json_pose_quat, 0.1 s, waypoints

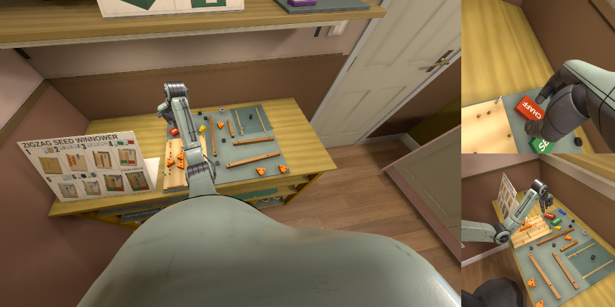R 750 66 120, -5 -4 -100, 86 50 -6, 22, tips 19 28 149, 20 85 150, 8 53 89, -13 48 79. Base. Head -20 57. Camera 96 -24 722, 52 -19 -84, -34 -94 0
{"arm": {"position": [0.750, 0.066, 0.120], "rotation": [0.013, -0.498, -0.867, 0.028], "gripper": 0.022, "thumb": [0.019, 0.028, 0.149], "index": [0.020, 0.085, 0.150], "middle": [0.008, 0.053, 0.089], "ring": [-0.013, 0.048, 0.079]}, "base": [0.000, 0.000, 0.000], "head": [-0.350, 0.990]}

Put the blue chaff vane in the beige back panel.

{"arm": {"position": [0.772, 0.061, 0.120], "rotation": [0.012, -0.533, -0.846, 0.022], "gripper": 0.021, "thumb": [0.020, 0.028, 0.148], "ring": [-0.013, 0.048, 0.080]}, "head": [-0.344, 0.990]}
